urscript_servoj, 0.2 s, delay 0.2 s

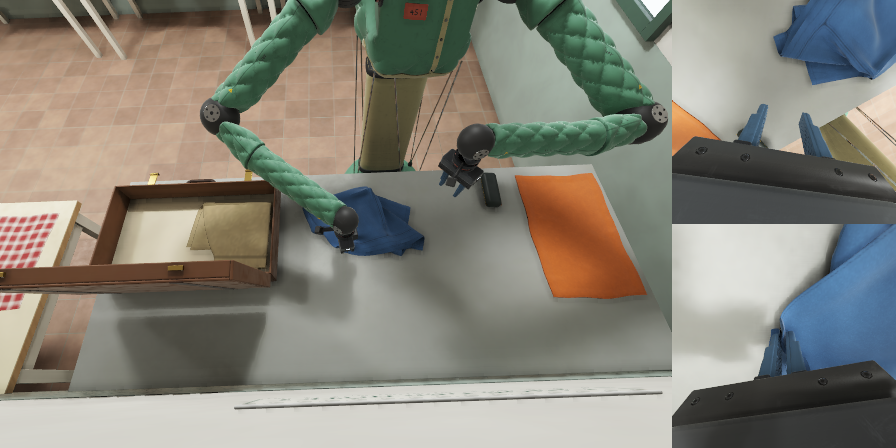R joints 50 51 -81 104 59 -75 136, 666 -265 816, 1 0 -100, -98 -17 -1, 8. L joints 64 39 -78 126 70 -98 34, 578 65 1062, 0 0 -100, -76 -65 0, 45. Torso joints 858. Base. Camera 1096 -283 1894, -44 -1 -90, 2 100 -2
servoj([0.8794, 0.8891, -1.4140, 1.8223, 1.0314, -1.3027, 2.3691]) # right
rq_move(237) # right
servoj([1.1178, 0.6803, -1.3583, 2.1913, 1.2260, -1.7018, 0.5894]) # left
rq_move(151) # left
set_torso([0.858])
set_base([0.000, 0.000, 0.0000])

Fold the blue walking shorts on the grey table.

servoj([0.8850, 0.9005, -1.4051, 1.8584, 1.0415, -1.3294, 2.3844]) # right
rq_move(242) # right
servoj([1.1005, 0.6711, -1.3600, 2.1608, 1.2048, -1.6934, 0.6407]) # left
set_base([0.000, 0.000, 0.0001])
